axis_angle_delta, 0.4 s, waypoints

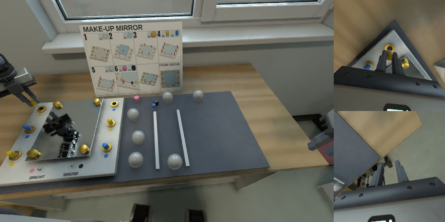R 301 -384 155, 0 0 -100, -30 -95 0, 30. L 449 558 88, -1 1 -100, 72 -69 -1, 14. Base. Head 5 52. Camera 115 6 509, 61 5 -79, 8 -100 0

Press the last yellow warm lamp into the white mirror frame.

left position: 0.2 0.1 -2.3; gripper: 0.0
base: 0.0 0.0 0.0
